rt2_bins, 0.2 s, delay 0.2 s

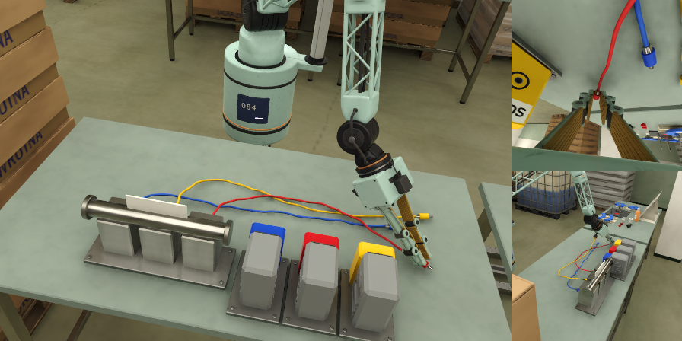R 798 540 46, 39 60 -70, -83 55 0, 16. Camera 1548 204 866, -76 -9 -65, -18 98 7

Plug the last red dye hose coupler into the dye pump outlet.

0 121 95 137 128 128 99 255
